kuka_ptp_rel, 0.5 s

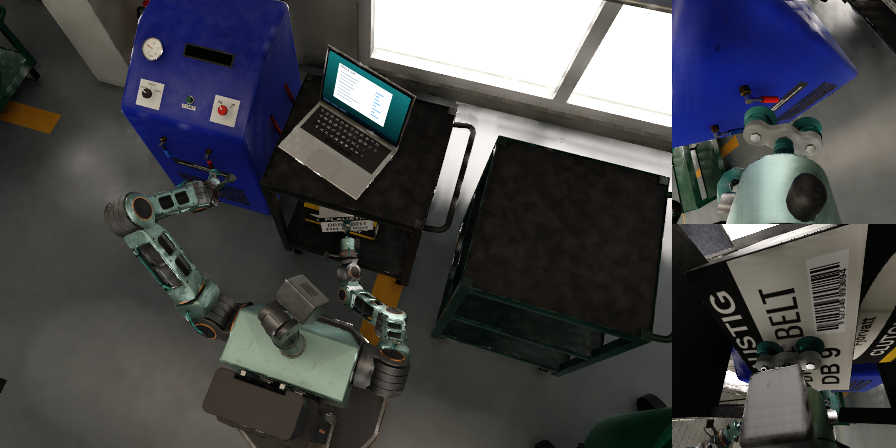R joints 33 0 87 49 -62 5 -40, 605 50 395, 93 33 16, 15 5 -99, 0. L joints 157 38 -10 124 19 23 85, 522 480 658, 65 26 -71, -57 -45 -69, 40. Torso joints 316. Camera -128 -243 2262, 35 16 -92, 31 -95 -5

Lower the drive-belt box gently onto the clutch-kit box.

R: PTP_REL {A1 0.91, A2 3.19, A3 -0.05, A4 6.91, A5 4.47, A6 5.67, A7 -2.02}
L: PTP_REL {A1 -0.47, A2 0.11, A3 0.12, A4 -0.16, A5 -0.12, A6 0.21, A7 -0.06}
SET_torso({t1 1.9})
